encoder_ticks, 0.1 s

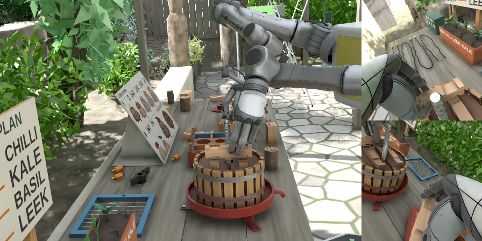R joints 104 53 -87 119 -114 68 -79, 543 -33 194, 3 18 -98, 100 0 3, 104, tips 8 -16 130, 25 111 135, 6 117 132, -13 123 128. L joints 80 52 -72 107 53 -101 133, 730 205 198, 24 -14 -96, -50 -87 0, 17, tips 16 -34 134, 25 -67 135, 7 -67 135, -11 -47 60. Torso joints 659. Base. Camera 1258 1135 602, -36 -88 -29, -91 40 -7
3232,2655,1053,3407,750,2821,1144,104,8,-16,130,25,111,135,6,117,132,-13,123,128,2953,2636,1234,3261,2648,894,3560,17,16,-34,134,25,-67,135,7,-67,135,-11,-47,60,659,0,0,2048

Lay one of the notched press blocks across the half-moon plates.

3232,2655,1053,3407,750,2821,1143,99,9,-12,131,24,111,135,7,110,132,-13,123,128,2948,2627,1229,3264,2636,884,3583,1,14,-56,127,24,-56,132,6,-56,131,-11,-47,60,659,0,0,2048
